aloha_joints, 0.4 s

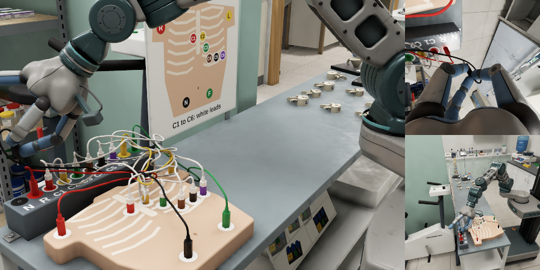R joints 28 -66 37 79 -5 21 -3, 692 336 181, 48 48 -73, 52 51 68, 125, tips 0 -26 162, 10 0 153, 0 119 142, -10 0 153. Torso joints 548. Base. Camera 35 651 459, 58 -72 -39, -78 -63 0
[0.490, -1.150, 0.653, 1.376, -0.092, 0.362, -0.051, 0.78, 0.000, -0.026, 0.162, 0.010, 0.000, 0.153, 0.000, 0.119, 0.142, -0.010, 0.000, 0.153, 0.548, 0.000, 0.000, 0.000]

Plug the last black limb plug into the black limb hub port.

[0.474, -1.151, 0.759, 1.394, -0.057, 0.225, -0.057, 0.77, 0.000, -0.024, 0.161, 0.000, 0.000, 0.148, 0.000, 0.119, 0.142, 0.000, 0.000, 0.148, 0.548, 0.000, 0.000, 0.000]
